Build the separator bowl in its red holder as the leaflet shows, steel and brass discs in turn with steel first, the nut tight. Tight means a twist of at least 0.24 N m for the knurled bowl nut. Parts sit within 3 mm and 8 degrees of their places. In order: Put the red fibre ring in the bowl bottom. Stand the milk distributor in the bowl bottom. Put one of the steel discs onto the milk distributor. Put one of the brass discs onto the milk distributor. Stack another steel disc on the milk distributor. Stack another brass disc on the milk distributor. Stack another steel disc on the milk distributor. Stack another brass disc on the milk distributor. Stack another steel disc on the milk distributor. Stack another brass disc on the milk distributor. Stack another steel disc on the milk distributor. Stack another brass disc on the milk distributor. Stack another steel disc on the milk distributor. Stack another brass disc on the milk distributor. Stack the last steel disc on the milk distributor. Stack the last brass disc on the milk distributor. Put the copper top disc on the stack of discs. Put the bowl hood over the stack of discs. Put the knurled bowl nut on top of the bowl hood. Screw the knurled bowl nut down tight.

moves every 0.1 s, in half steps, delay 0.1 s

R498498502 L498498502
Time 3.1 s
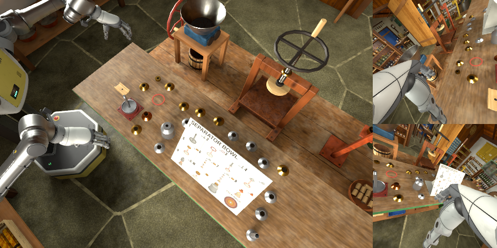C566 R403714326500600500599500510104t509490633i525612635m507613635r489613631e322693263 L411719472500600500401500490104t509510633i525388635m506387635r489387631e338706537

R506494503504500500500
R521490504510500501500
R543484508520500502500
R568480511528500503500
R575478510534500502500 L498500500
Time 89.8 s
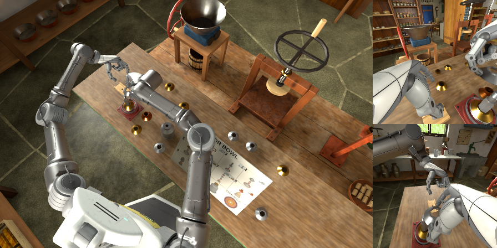C566 R427741404453587482467502595031t514518625i517583624m507548568r489547560e513693318 L411752436532586461422500437042t512490631i516409632m507453580r489456571e350723358

Rt503528491
Rt503528491i504473491
R503498494t503528491 L504496496
Rt503528491
Rt503527491
Rt503527492
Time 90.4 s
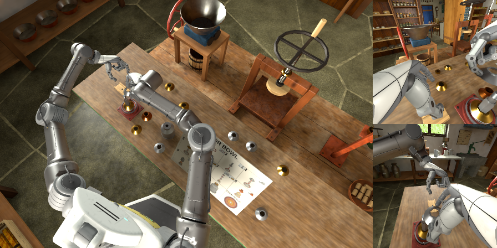C566 R427741404453587482467502595031t514519625i517583625m507548568r489547560e514693318 L411752436532586461422500437042t512490631i516409632m507453580r489456571e350723358

Rt503527492
R499498494t503527492i504472490
R483502488t503527492
R462510480t503527492
R460538480t503527492e472516505
R472566485t503527492e478536504
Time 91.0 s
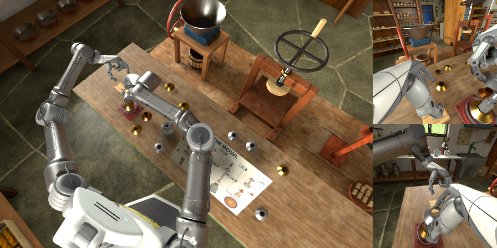C566 R423742403453587482468502595031t514519625i517583625m507548568r489547560e512694319 L411752436532586461422500437042t512490631i516409632m507453580r489456571e350723358

R489572491t503527492e484544504
R500564496t503527492e488542501
R502558496t503527491e488544501
R499558494t503527491e488542499
R502550496t503527492e484534502
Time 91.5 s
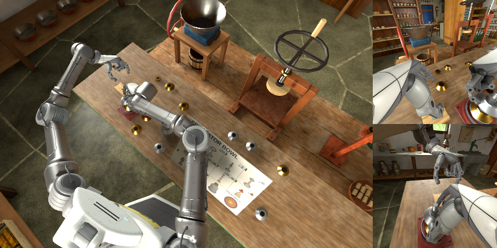C566 R419760401453586482467502595031t514519625i517583625m507548568r489547560e509703319 L411752436532586461422500437042t512490631i516409632m507453580r489456571e350723358

R504544498t502521495i503479493
R502530496t501509498i501492498
R502512496t500501500i500501501
R502500498t500500501i500502502
R502498496t500500501i500502502
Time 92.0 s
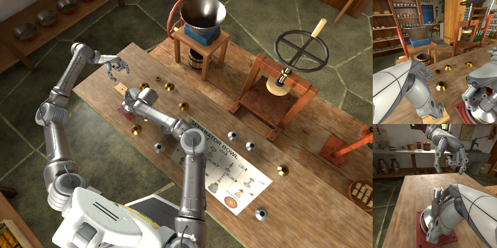C566 R419770401453587482467502595030t514519625i517582625m507548568r489547560e508709319 L411752436532586461422500437042t512490631i516409632m507453580r489456571e350723358

Rt500499502i500502502
R502494496t499497503i500503503m500500501
R508474499t498492505i499506505m500499506r500498505
R514450501t499494503m500498508
R526426503t499495502i500504502m500499508r500499506
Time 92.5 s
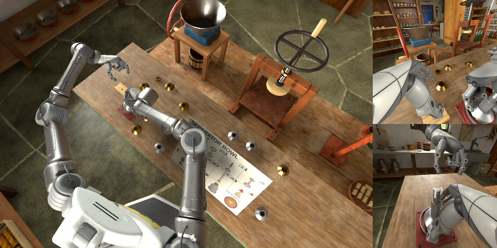C566 R419768401453587482468502595036t513515629i517587630m507548570r489546561e509708319 L411752436532586461422500437042t512490631i516409632m507453580r489456571e350722358

R537408504500498500500t500499500m500500506r500499506
R540396502i500501500r500499505e525446493
R542394494498500500500m500500502r500499504
R541394484t500499500m500500501r500499502
R544396477496502500500m500500501
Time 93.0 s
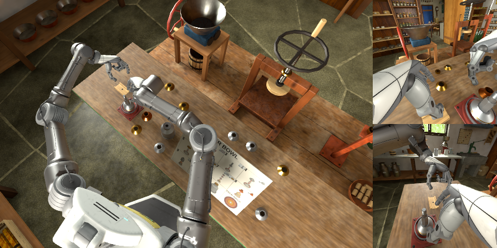C566 R428744403453586482467502595041t513511630i516591632m507547579r489544570e517694318 L411752436532586461422500437042t512490631i516409632m507453580r489456571e350723358

R547400469496504500500e540438482
R550404461494504499500e544442477
R553408450494504499500e551448473
R557416446494502501500e555454468
R558424440494502501500e558456462
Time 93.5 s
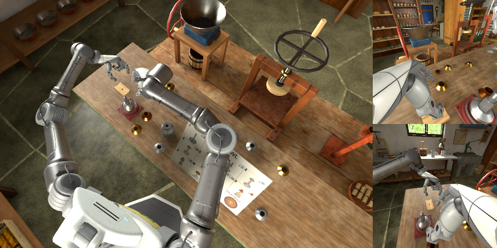C566 R441718394453586481471506596042t512511630i516591632m507547580r489543571e531678311 L411752436532586461422500437042t512490631i516409632m507453580r489456571e350723358

R562428435494504499500e560458456
R563434429494504499500e561462451
R565440425494504501500e563466447
R566446423494504501500
R566452419494504499500
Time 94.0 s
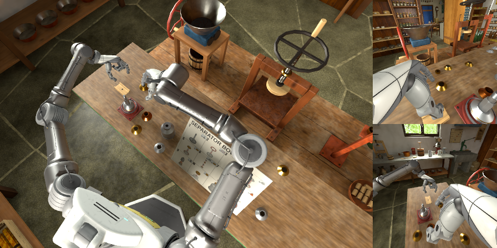C566 R457700377452585479475509596042t512511630i516591632m507547580r489543571e549665297 L411752436532586461422500437042t512490631i516409632m507453580r489456571e350723358

R566456417494504499500
R566460415494506499500
R568464415494506499500e554482424
R567468413494504499500e552484420
R567470409496504500500e552492416
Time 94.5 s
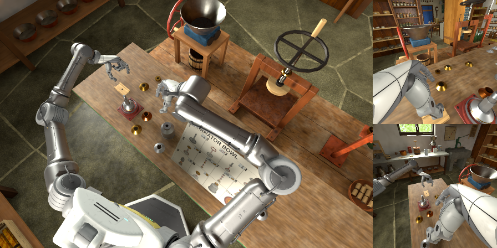C566 R475689355451585479480513597042t512511630i516591632m507547580r489543571e566658277 L411752436532586461422500437042t512490631i516409632m507453580r489456571e350723358

R567474409496504500500e549496412
R567480409496506498500
R565482407498506498500
R565484405498506498500
R565486405498506498500
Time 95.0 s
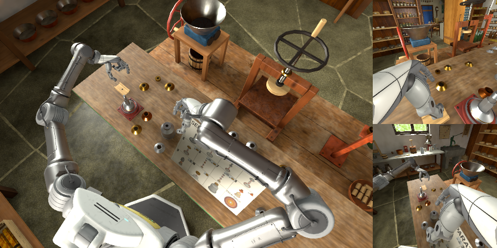C566 R492682331450585480486515598042t512511630i516591632m507547580r489543571e580656251 L411752436532586461422500437042t512490631i516409632m507453580r489456571e350723358

R565488405500506498500
R562488403502506500500e516512380
R562492401504506500500e507514373
R562494401506508497500
R560496401510510499500
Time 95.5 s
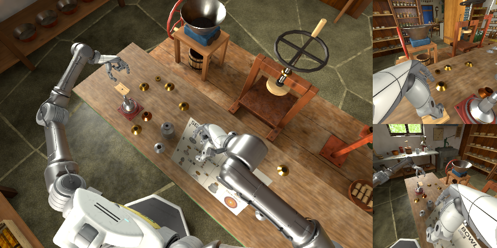C566 R509679306450585486493512599042t512511630i516591632m507547580r489543571e585660218 L411752436532586461422500437042t512490631i516409632m507453580r489456571e350723358

R555498406512510499500
R542500425512508499500
R529500449512506499500
R515502474
R505500491502500500500
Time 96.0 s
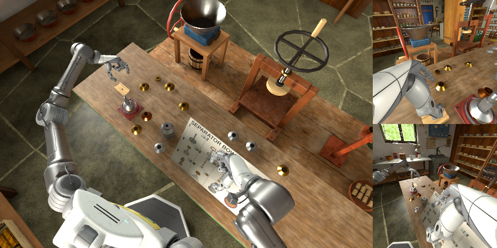C566 R521679285450587500501501600042t512511630i516591632m507547580r489543571e579667184 L411751435532586461422500437042t512490631i516409632m507453580r489456571e350723358

hold
hold
hold
B498496507
B493489520
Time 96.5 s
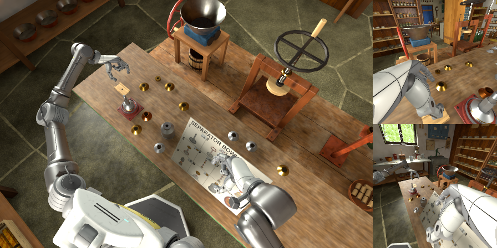C566 R522679285450587501501500600042t512511630i516591632m507547580r489543571e578668182 L411752436532586461422500437042t512490631i516409632m507453580r489456571e350723358

B488480534
B484473547
B481467558
R504500496 B478462566
B477460571
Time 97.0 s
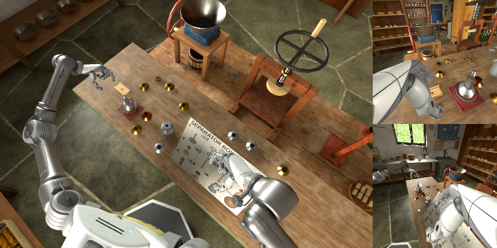C566 R521679285451587494487500599042t512511630i516591632m507547580r489543571e591668191 L390752419537587466432500427042t512490631i516409632m507453580r489456571e340723334

B477459573
B477459571
B478462566
B481467558
B485474547
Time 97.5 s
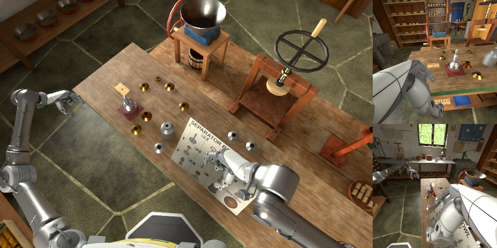C566 R519679285454587481462500592042t512511630i516591632m507547580r489543571e611668213 L358752381544586477453500412042t512490631i516409632m507453580r489456571e332723286

B489482534
B494490519
hold
hold
hold
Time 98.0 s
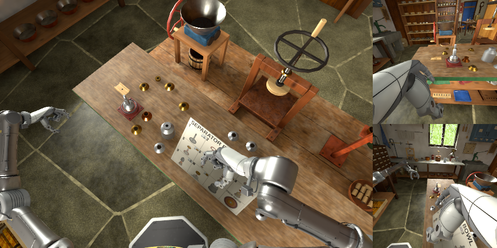C566 R518679286456587476452500588042t512511630i516591632m507547580r489543571e617668224 L347752363547587482463500407042t512490631i516409632m507453580r489456571e332723266

hold
hold
hold
hold
hold
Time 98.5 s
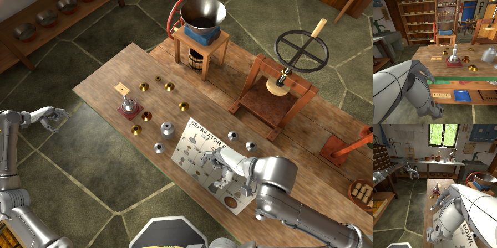C566 R518679286456587476452500588042t512511630i516591632m507547580r489543571e617668224 L347752363547587482463500407042t512490631i516409632m507453580r489456571e332723266

R504504520498498498500 L523500494
R511510545492496499500t501502498i500499498 L551504489500498500500t500498498i500501498
R518520573486490497500t500503500i500497500 L577508486t500496499i500502500
R523528590481486496500t501512499i501488499m500500498r500500498 L595510484500498500500t501487499i501513499m500500498r500500498
R528538596481488496500t500502499i500499499m500500501r500501500 L603512481500498500500t500499498i500502498m500500501r500500501
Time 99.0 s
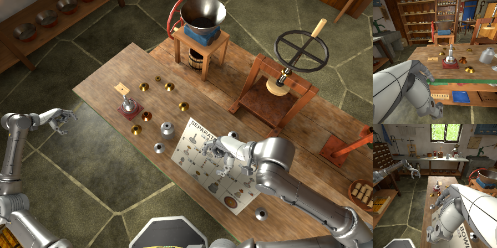C566 R520682297459585467448508585039t513513630i516589631m507547580r489543571e616667232 L359753361546587482464500407038t513487630i516411632m507453580r489456571e330726263

R532542593485490495500t500507498i500493498m500500499r500500499 L606514479t500493499i501507499m500500499r500500499
R539546586490490497500t500513497i501488497m500500497r500500497 L606512479500498498500t500486497i501513497m500500497r500500497
R545552582492490497500t499495500i499504499m500500501r500500501 L606512479t500503500i500496500m500500501r500500501
R550558575494492499500t499496501i500504500m500500501r500500501e486516556 L606512479500498498500t499500499i500500499m500500501r500500501e509518505
R553562569496494498500t499501500i501499499m500500499r500500499 L606514479t498513500i499488500m500500503r500500503e513518513
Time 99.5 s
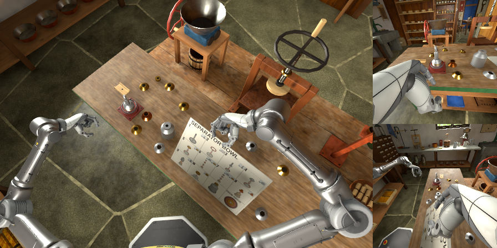C566 R531695321465581452439520577027t514521628i517581629m507547579r489544570e612670254 L388757357547587482466499406025t514478628i517420630m507453579r489457570e330732259

R558566558498494498500t499496500i500503500m500500501r500500501 L604512479500498500500t499502500i500499499m500499500r500500501e522526520
R563570548498494498500t499495499i499506500 L605514481t499506499i499494499m500500501e529530525
R568572537500494500500m500500502 L605514481500498500500
R573574527502496500500 L604516479
R576574514504496500500 L604514479500498498500t500501500i500499500
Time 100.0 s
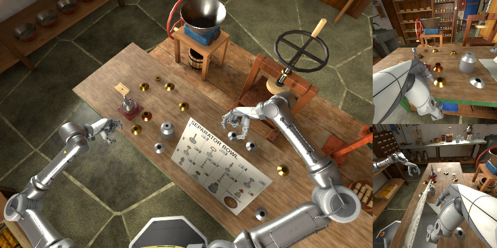C566 R548714335468579448435521573037t513514628i516587629m507547580r489544571e611676262 L416762352546587483467499405037t513486627i516413629m507453580r489457571e335738264

R577572504504496500500 L604516479
R576570496504498502500 L604520479500498500500
R577570490504498502500 L602522479500498500500
R579568482506498501500 L598522480500498500500
R580566476506498499500 L590526481
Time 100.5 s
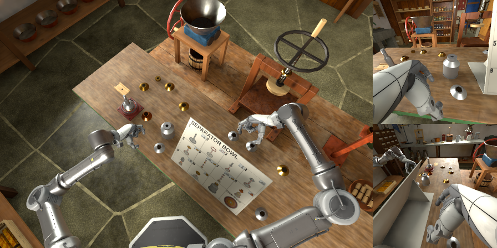C566 R569734336468580450433518572037t513514628i516588629m507547580r489544572e614682259 L445767347547587483469498405038t513487627i516412629m507453580r489457571e348749272

R579562472506498499500 L569526485500498500500
R579560470506498501500e507508485 L543524487
R579558466506498501500e507510487 L519514492
R581554463506498499500
R584554461506498499500
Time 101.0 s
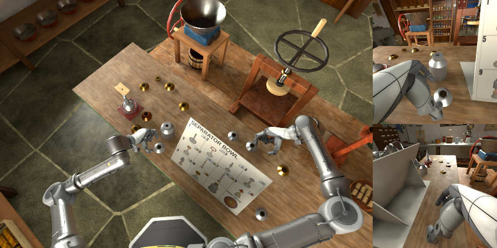C566 R591751328467582454431513572037t513514628i516588629m507547580r489544572e617685252 L458773344547587484470498405038t513486627i516412629m507453580r489457571e359757276

R585552463506500501500
R585550463508500501500
R587548463508498501500
R587544465508498501500
R581540469508500501500
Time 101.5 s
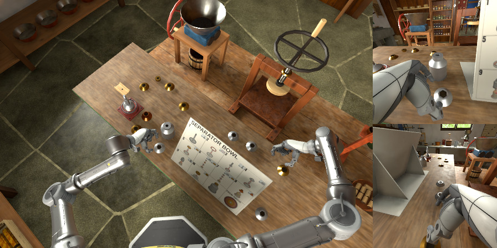C566 R615766319466585460431506572037t513514628i516588629m507547580r489544572e619691249 L458773344547587484470498405038t513486627i516412629m507453580r489457571e359757276

R564532475508500501500
R543524484
R519512492502500498500e496514519
R504502496
hold
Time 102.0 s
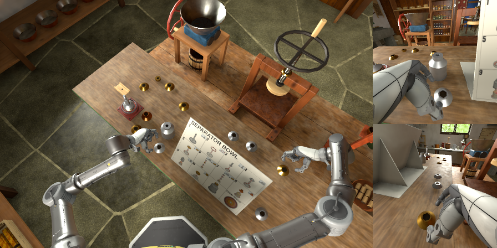C566 R628773315465586464431502572037t513514628i516588629m507547580r489544572e619698252 L458773344547587484470498405038t513486627i516412629m507453580r489457571e359757276

hold
hold
hold
R494498499 L498500498
R492498501 L494500499
hold
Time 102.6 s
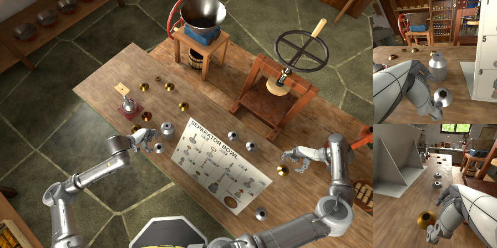C566 R628773315465587464431502572037t513514628i516588629m507547580r489544572e619697252 L458773344547587483470498405038t513486627i516412629m507453580r489457571e359757276

R496496498
hold
hold
R491512493 L488480501
R485528488500498500500 L476462502
R482538484 L458446498500502498500
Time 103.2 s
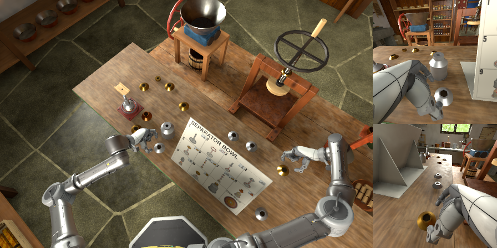C566 R627774315465587464431502572037t513514628i516588629m507547580r489544572e619697252 L457771345547587484470498405038t513486627i516412629m507453580r489457571e358756276

R480540482 L443438490500504498500
R482532484 L431440477502504500500
R486522485t500502497i500499498 L426448465502506500500
R491516489t501505495i500495495 L425460459500506500500
R495516492 L429470459500506500500
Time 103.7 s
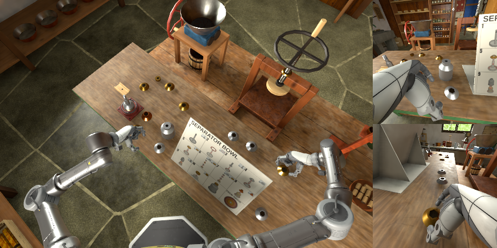C566 R623782311466587464430502571037t513514627i516587628m507547580r489544572e620699250 L442757341547587483468499405038t513486627i516412629m507453580r489457571e345745271

R498514496500498500500i500494497 L446478467500506500500
Rt499497503i500494499 L461486476500506498500
Rt499497504i500494500 L481494488
Rt500503503i501495499 L494498497
Rt500514500i502486496m500500497r500500497
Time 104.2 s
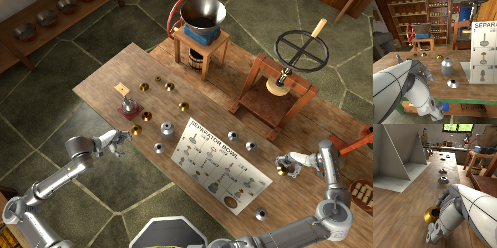C566 R622783311466587464430502571031t514517623i516582624m507547580r489544572e620700250 L429752333547586482463501407038t513486627i516412629m507453580r489457571e334739261

R500508496t502525496i504477492
R489494507t502528495i504474490m500500496r500500497 L502498498
R476476521500502504500t502528494i504473490m500500497r500500497
R456460541502508502500t502529491m500500497r500500497
R439450555502512500500t503529490m500500497r500500497
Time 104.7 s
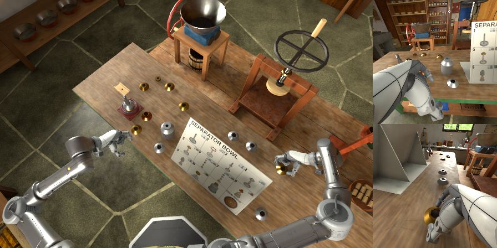C566 R620782313466586463430503571031t514517626i516581624m507547576r489544568e619698250 L429752333547586481463500407038t513486627i516412629m507453580r489457571e334739261

R430452560502514500500t503530490m500500497r500501497
R426456564500514502500t503529491m500500497r500501497
R424460566500512502500t503529491m500500497r500501497
R422462564502512500500t503529491m500500497r500501497
R420462561502512500500t503529491m500501497
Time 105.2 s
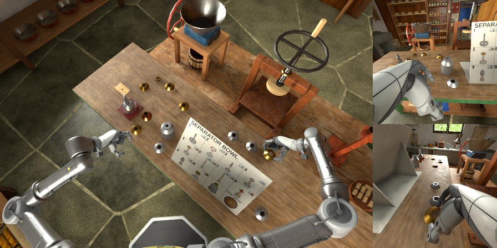C566 R602770330462586467438503579031t514517625i516582624m507547571r489545563e618694252 L429752333547586482463500407038t513486627i516412629m507453580r489457571e334739261

R417460557502512500500t503529491r500501498
R417462557502510500500t503529491m500501498r500501499
R417464557502510500500t503529491
R415466555502512500500t503529491
R413466553502512500500t503529491e482492538
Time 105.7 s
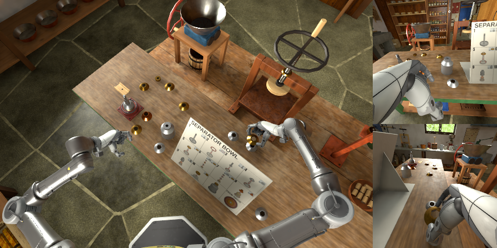C566 R580761347459587471446503584031t514517625i516582624m507548568r489546560e616692258 L429752333547586482463500407038t513486627i516412629m507453580r489457571e334739261

R411464549500512502500t503529491
R410464548500512502500t503529491
R410468546502512500500t503529491
R410468544502512500500t503529491
R408466542502512500500t503529491e469484547
